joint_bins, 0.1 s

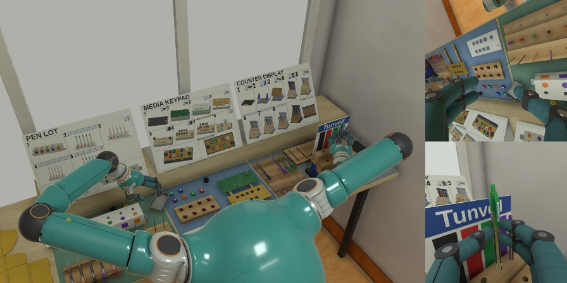R joints 79 114 -119 115 -34 -69 -118, 401 -692 221, 77 -63 0, -63 -77 0, 6, tips 0 -12 145, 12 11 146, -12 11 146. L joints 109 85 -91 117 125 -56 -65, 421 160 235, 1 -50 -86, 34 82 -47, 50, tips 0 34 145, 12 -33 147, -12 -32 146. Torso joints 461. Base. Camera -542 394 1259, 69 -35 -63, -45 -89 0

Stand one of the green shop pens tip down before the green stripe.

128 125 129 123 129 130 130 0 128 128 128 128 128 128 128 128 128 128 128 128 128 128 128 128 101 128 128 128 128 128 128 128 128 128 128 128 128 128
